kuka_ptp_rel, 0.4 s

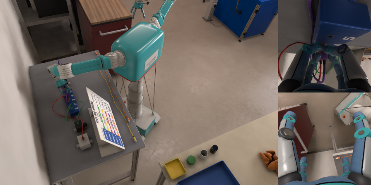R joints 69 108 -42 129 121 -98 -45, 283 -392 318, 0 0 -100, 0 100 0, 126, tips 0 -73 123, 72 0 123, 0 72 123, -72 0 123. L joints 70 80 -101 88 -79 97 -44, 291 546 63, -65 19 -73, 29 -82 -48, 11, tips 0 5 120, 9 0 123, 0 -19 122, -18 0 122. Torso joints 489. Base. Camera -699 1113 1419, 32 -54 -78, -82 -57 6

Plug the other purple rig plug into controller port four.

R: PTP_REL {A1 -0.06, A2 0.04, A3 -0.03, A4 0.13, A5 -0.04, A6 0.12, A7 0.04}
L: PTP_REL {A1 5.61, A2 -0.04, A3 -0.52, A4 -1.34, A5 2.15, A6 4.85, A7 -0.85}
L: GRIP(44.7)
L: SET_thumb({thumb_x 0.0, thumb_y 18.7, thumb_z 4.1})
L: SET_index({index_x 15.0, index_y 0.0, index_z 1.0})
L: SET_middle({middle_x 0.0, middle_y -13.9, middle_z 1.7})
L: SET_ring({ring_x -11.2, ring_y 0.0, ring_z 1.5})
